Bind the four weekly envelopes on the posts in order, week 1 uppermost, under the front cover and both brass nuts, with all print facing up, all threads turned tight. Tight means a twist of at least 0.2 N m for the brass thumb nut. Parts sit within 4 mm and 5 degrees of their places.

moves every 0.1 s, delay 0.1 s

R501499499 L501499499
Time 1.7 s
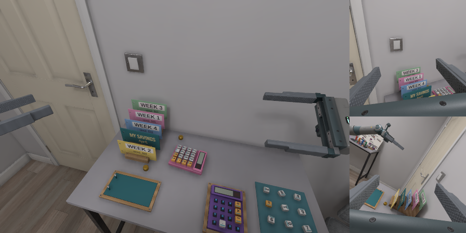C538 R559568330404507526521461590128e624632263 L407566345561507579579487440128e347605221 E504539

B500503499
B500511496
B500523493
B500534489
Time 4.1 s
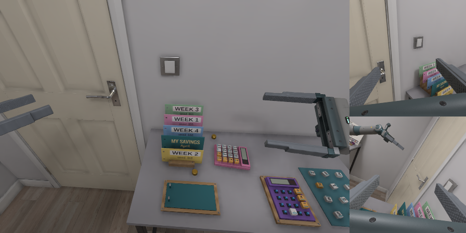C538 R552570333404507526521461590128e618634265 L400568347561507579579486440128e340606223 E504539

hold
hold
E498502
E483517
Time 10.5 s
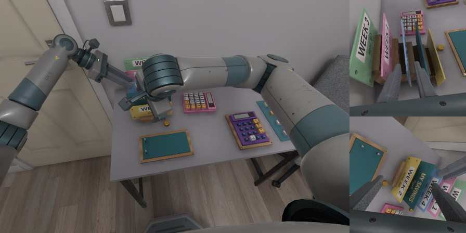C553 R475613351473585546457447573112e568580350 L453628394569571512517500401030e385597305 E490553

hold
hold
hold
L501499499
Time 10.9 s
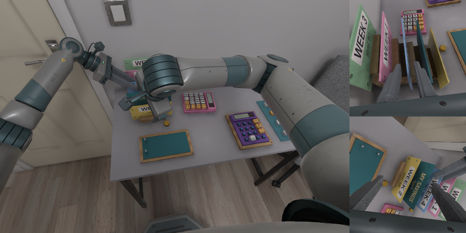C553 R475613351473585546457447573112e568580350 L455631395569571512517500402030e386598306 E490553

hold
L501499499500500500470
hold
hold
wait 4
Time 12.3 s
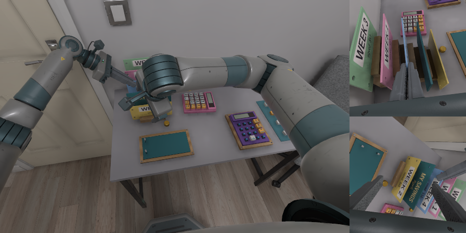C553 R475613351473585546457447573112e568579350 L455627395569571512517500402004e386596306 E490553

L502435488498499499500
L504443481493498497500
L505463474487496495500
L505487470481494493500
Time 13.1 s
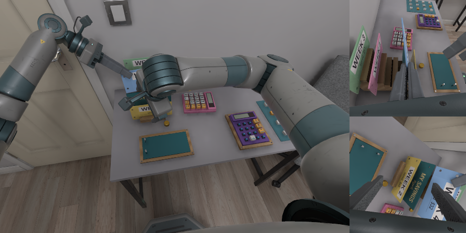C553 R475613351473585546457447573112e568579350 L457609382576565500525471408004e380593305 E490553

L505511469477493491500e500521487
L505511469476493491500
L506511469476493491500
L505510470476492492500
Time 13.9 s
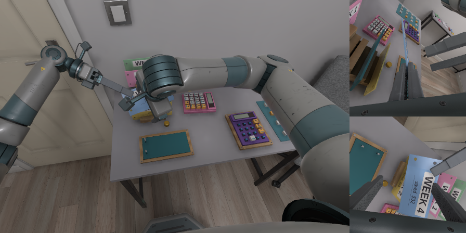C553 R475614351473585546457447573112e569580350 L460616363588545485529425441004e377606293 E490553

R492519515e504494501 L503505484487496495500
R491521517 L502503490492497497500
R493520515
R495514511 L501500497498499499500
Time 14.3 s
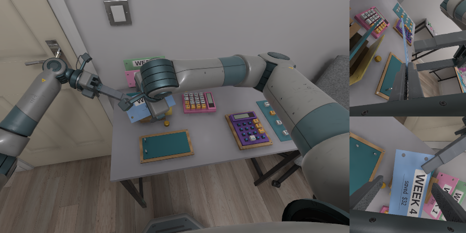C553 R472620356473585546457447573112e569579350 L461618358591538484527416453004e376609289 E490553

L501499498
R499502502
hold
R501500499500501500500
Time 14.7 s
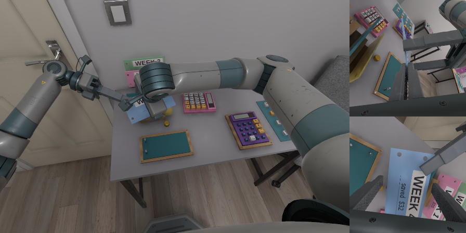C553 R471623358473585546457447573112e569580350 L461619358591537484526415455004e376610289 E490553

hold
hold
R501499499500500500476
hold
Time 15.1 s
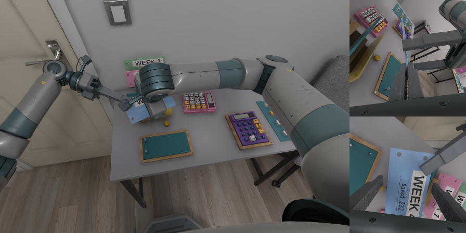C553 R471623358474585546457447574095e569580350 L461619358591537484526415455004e376610289 E490553

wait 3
R500499499500500500495
hold
hold
L501499499500500500526
hold
R501499499
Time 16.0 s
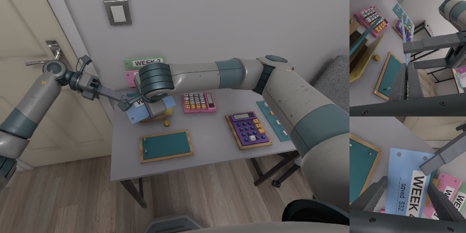C553 R471623358474585546457447574091e569580350 L461619358591537483526415455028e376610289 E490553

hold
L498498499
L492496500
R502501497499500500500 L481491504501500501500
R504504495497502499500 L468485509503500501500
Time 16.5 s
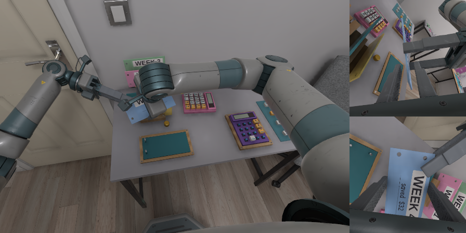C553 R471623358474585546457447574091e569580350 L460618358591537483526415455030e376609289 E490553

R507510489494504498500 L465483517508501503500
R511518483489507496500 L471486525514502506500
R515525477485510494500 L482489533519503508500
R519530473481512493500 L489492537523503510500
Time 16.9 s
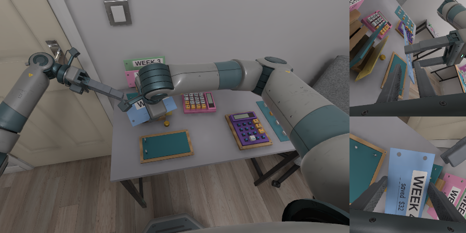C553 R473627355478589540460454579091e568583349 L449614364590542486529421447030e374603292 E490553

R520532470480513493500e497513496 L493493539524503510500
R521533469479514492500e499507498 L494493539525503510500
R521533468479514492500e501506498 L494493539524503510500
R520532468479514492500 L493493539525502510500
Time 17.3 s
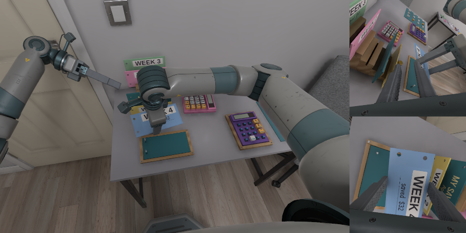C553 R478636347489596524468473591091e567586348 L447612375585552494533438429030e375598297 E490553

R518533471481512493500 L493493539525502510500
R514534478485509495500 L493492539525502510500
R510531485491506497500 L493491540524502510500
R505524492 L493492540524503510500
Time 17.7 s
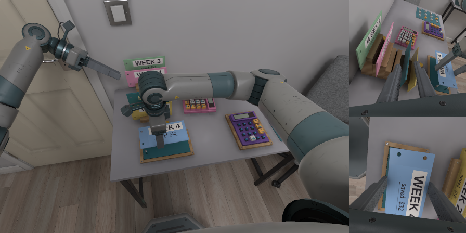C553 R484647338499600504480496598091e568590347 L444610388579561507536463415030e377593302 E490553

R502515496 L493491540524503510500
R501507499 L493491539525503510500
R501503499500500500500 L494492538524502510500
R501500499 L497495537522502509500
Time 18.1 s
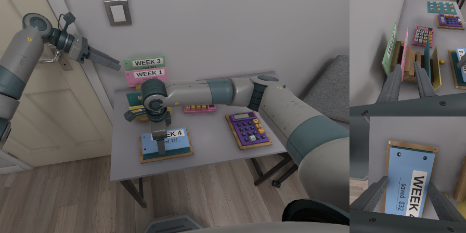C553 R485653336500600500483500598091e569594345 L441607402572565523535494407030e380588306 E490553

L501500531517501507500
L507504522511501504500
L509506512506500502500
L507504505
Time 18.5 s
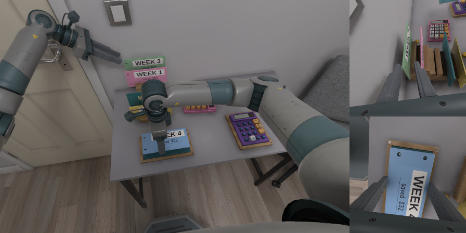C553 R485654336500600500483500598091e569594345 L442608412568565534533513407030e383587309 E490553

hold
hold
L501499499
hold
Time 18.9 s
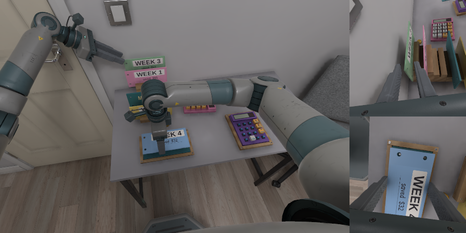C553 R485653336500600500483500598091e569594345 L443609413567565535534515407030e383588309 E490553

L502500499
R501501500 L505503501
R501503500 L509507503
R501506500 L516514507
R501509500 L522519510
R500512500 L523519509
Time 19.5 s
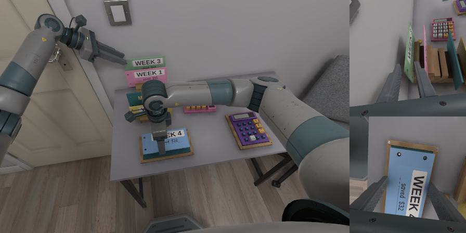C553 R485655337500600500483500598091e569595344 L446611415568565535533515407030e386589310 E490553

R501514499 L518516507
R500514499 L512509504
R501513499
R500510499
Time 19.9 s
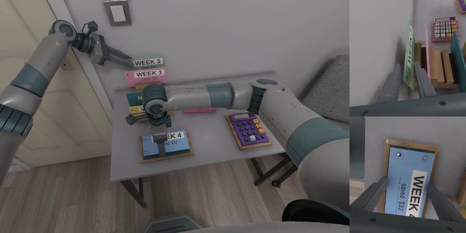C553 R485659336500600500483500598091e569597343 L451617417567565535534515407030e390591312 E490553

R500507499
R500504499
hold
hold
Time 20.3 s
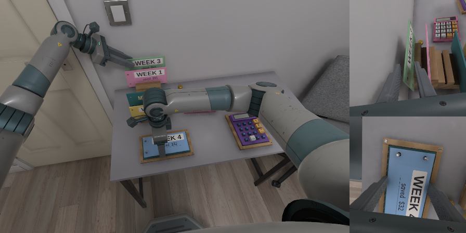C553 R485662336500600500483500598091e569598343 L451617418567565535534515407030e390591312 E490553

hold
R501499499500500500521 L500498499500500500470
hold
hold
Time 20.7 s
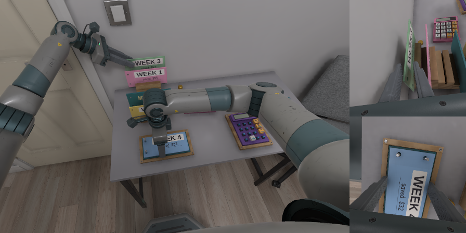C553 R485662336500600500483500598110e570598343 L451617417568565534533515407011e390590312 E490553

L500498500
L500497500
R500497499 L500492500
R500495499 L500485500
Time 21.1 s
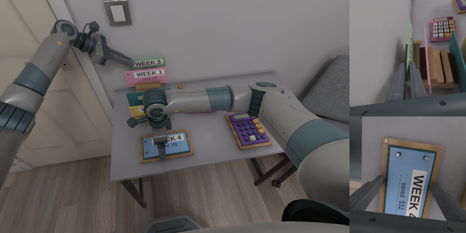C553 R485662336500600500483500598112e570598343 L451617417568566532531514406010e391590313 E490553

R500490499 L499469499e498493502
R501484499 L498455495
R501478499 L497442488501496499500
R500472500 L495440478499497499500
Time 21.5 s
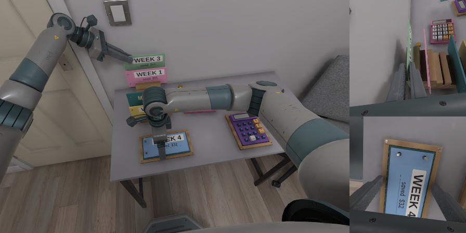C553 R485660336500600500483500598112e569597343 L451610417568566532531514406003e390587313 E490553

R499467501501499501500 L499455466492498496500
R497462503503497501500 L502476458486497493500
R495459508507495503500 L506499455480497491500
R493459512512493504500 L508512455477497490500
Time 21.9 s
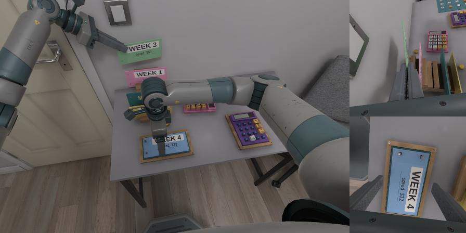C553 R485650337499600501482499598112e569592346 L450595408569566531535508407004e384583311 E490553

R490458516515491505500 L509519456476497489500
R489458518517489506500 L510521456476497489500
R487456520519488507500 L511522456476497489500
R486454521520487507500 L510521457476497489500
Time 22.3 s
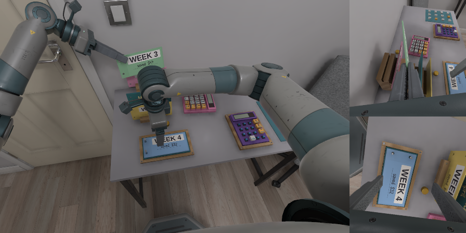C553 R481635343492598518472481594112e568582350 L453600393576563516538476411004e380591305 E490553

R486454521520487507500 L510521458476497489500
R486456520520487507500 L510520458476497489500
R486463520518488507500 L510520457476497489500
R486472520516490506500 L510520457476497489500
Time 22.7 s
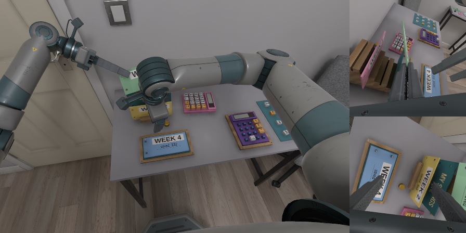C553 R477621350481591537461459582112e569573352 L456608380583556503537449422004e378598299 E490553

R488488517511493504500 L509520458476497489500
R490502514 L509519459477497489500
R493511511 L509517462478498490500e501527478
R495513509 L508515466481498491500
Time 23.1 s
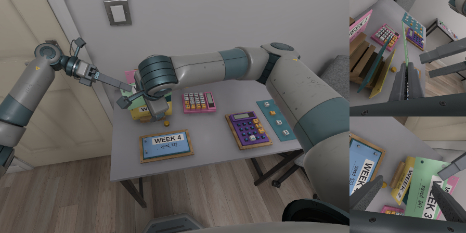C553 R473618355474585545457448574112e569573352 L459614367589545493532427440004e376607291 E490553

R497512507 L506511474485499493500
R498510505 L504508482490499495500
R499507503 L503504490
R499504502
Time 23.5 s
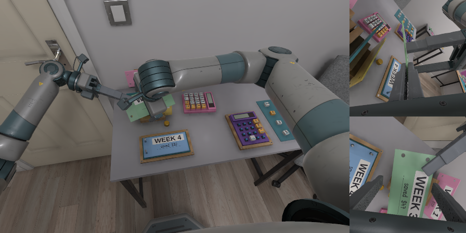C553 R471622358474585546457447574112e569575351 L461618359593536488527416453004e376612286 E490553

L501499498499500500500
L501499499
hold
hold
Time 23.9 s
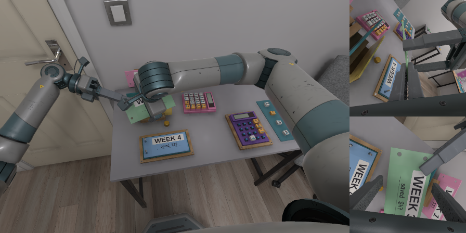C553 R471622358474585546457447574112e569575351 L461618358593535488526415454004e376612286 E490553

R501499499500500500476
hold
hold
R501499499501500500495
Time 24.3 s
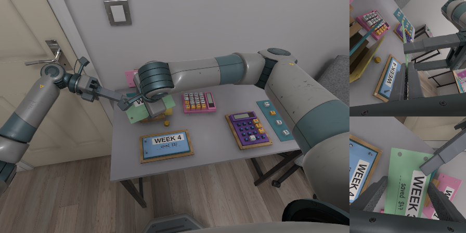C553 R471622358474585545457448574092e569575351 L461618358593535488526415454004e376612286 E490553

hold
L501499498
hold
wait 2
L501499499500500500526
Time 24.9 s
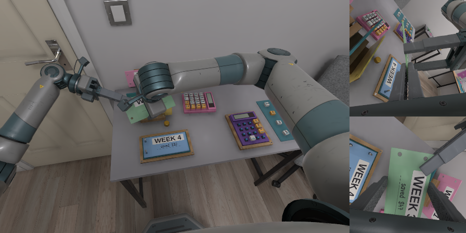C553 R471623358474585546457447573091e569575351 L461618358593535488527415454004e376612286 E490553

hold
hold
hold
L497497499
L490495500
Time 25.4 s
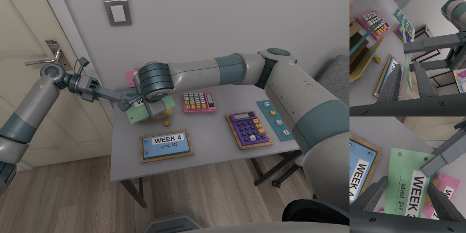C553 R471623358474585546457447573091e569575351 L461618358593535488526415454030e376612286 E490553

R502501497499501500500 L479492503502501501500
R503504495497502499500 L467489505505502502500
R507510490493504498500 L466492507509504505500
R511518484488507496500 L476500507515506507500
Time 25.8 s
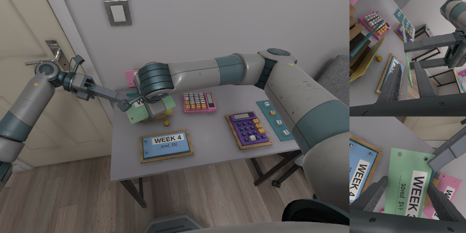C553 R471623358475586545458449575091e569576351 L454616359592537488527417451030e373609286 E490553

R516525477484510495500 L488508507519508509500
R519530473481512493500 L497513507521508510500
R521533470480513493500 L500514508522509511500
R520533469479513492500 L500514508522509511500
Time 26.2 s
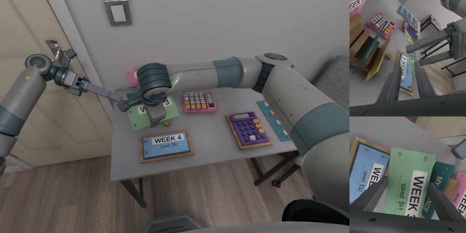C553 R476632351484594531464465586091e568581350 L449619362587547489529431434030e373606288 E490553

R520533469479513492500 L500514508523509511500
R520533468479513492500 L500515508522509511500
R518533471481512493500 L499514508523509511500
R514534478486510495500 L499513509523509511500
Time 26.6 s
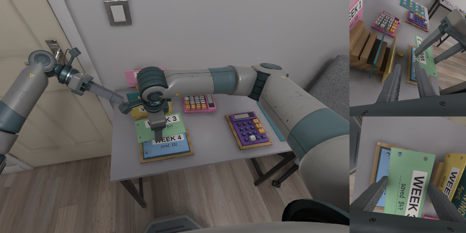C553 R482642341496599510475489596091e568588347 L449624365580560494529453416030e373605289 E490553

R510531486491506497500 L499513509523509511500
R505524492 L500513509522509511500
R503515496 L500514509522508511500
L501514509521508510500
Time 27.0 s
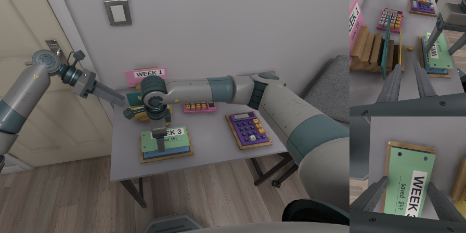C553 R485652337500600500482500598091e569594345 L448628368572569503524479405030e372605289 E490553

R501503499500500500500 L505516508518507509500
L510517506
L511515504506502503500
L509509502
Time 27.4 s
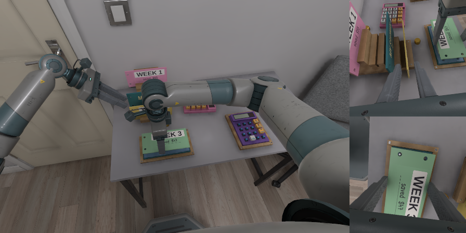C553 R485654337500600500482500598091e569594345 L449633370566574510518498402030e372606288 E490553

hold
L502500499
hold
hold
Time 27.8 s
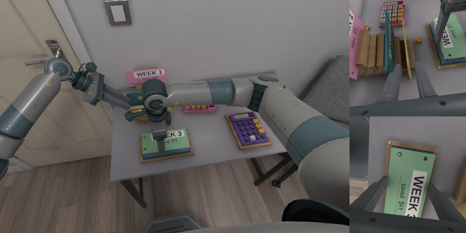C553 R485654336500600500482500598091e569594345 L451635371566574512518500402030e373607288 E490553

R501500500 L504503500
R501501500500499500500 L509508501
R501505500 L517517502
R501508499 L522522503
R501511499500499500500 L521522502
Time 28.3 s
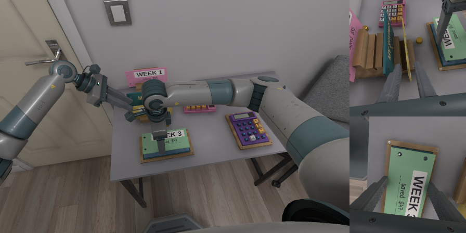C553 R485655337500600500481500598091e569595345 L455640372566574512518500402030e376609289 E490553

R501513499 L517518502
R501513499 L511511500
R501512499
R500509499
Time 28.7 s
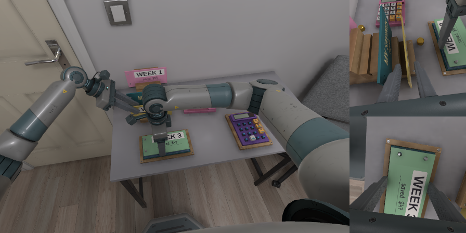C553 R485659337500600500481500598091e569597344 L459645372566574512518500402030e379612289 E490553

hold
R500502499
hold
R501500499
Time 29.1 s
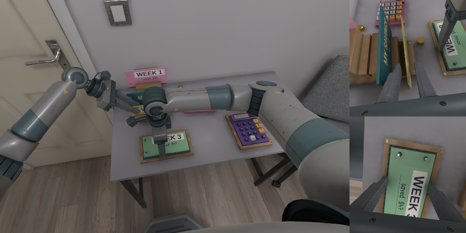C553 R485661337500600500481500598091e569598343 L459645372566574512518500402030e379612289 E490553

hold
hold
R501499499500500500521 L501499500500500500470
hold
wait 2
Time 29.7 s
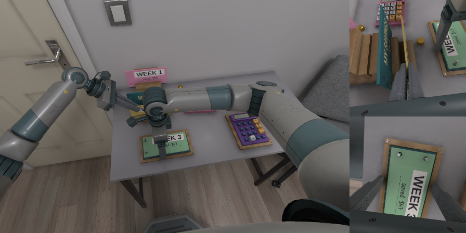C553 R485661337500600500481501598112e570598343 L459645373566574512518500402003e379612289 E490553

R500497500 L500495499
R500495499 L500489499
R500489499 L500476498e500494506
R501482499 L501461498498500499500
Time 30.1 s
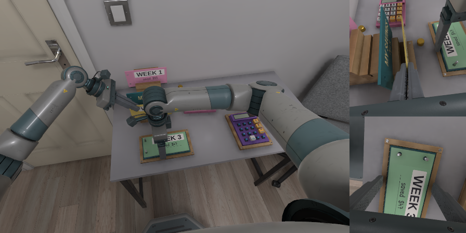C553 R485660337500600500481501598112e569597343 L459642372566574512518500402003e378611290 E490553

R501473500501500500500 L501456495494498498500
R500465501501499500500 L502462491487496495500
R498459504504497501500 L502473488481494493500
R494453508508495503500 L502482486478493492500
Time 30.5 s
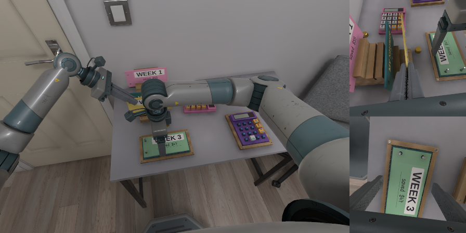C553 R485650337500600501480499598112e569592346 L459630370568573506521488403003e378607293 E490553

R491452514513492505500e498458515 L502486486477492491500
R488451518517490507500e499454515 L502488486476492491500
R487452521520488507500e501455514 L502489486476492491500
R486453522521487508500 L502489486476493492500
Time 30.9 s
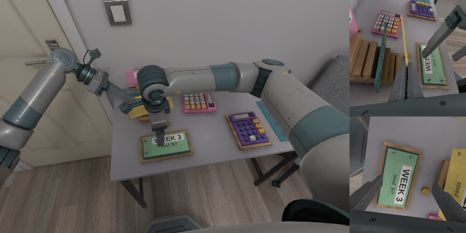C553 R481635342492598517471481594112e568579350 L460627366575566494527461412003e379606294 E490553

R485453522521487508500 L502488487477493492500
R485452522521487508500 L502488487477492492500
R485459522520488508500 L503487487477492491500
R485471522518490506500 L503488487476492491500
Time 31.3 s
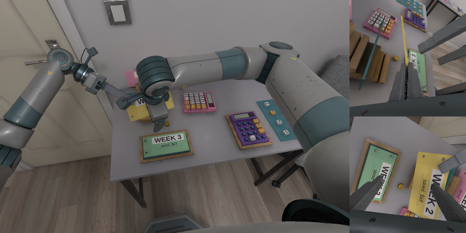C553 R476620350480591537461458582112e569569353 L460623362582556485529437428003e379607294 E490553

R486488521513492505500 L502487488477493491500
R489503518 L502488489479493492500
R492512514 L501490491482494494500
R495514509 L501493493487496495500
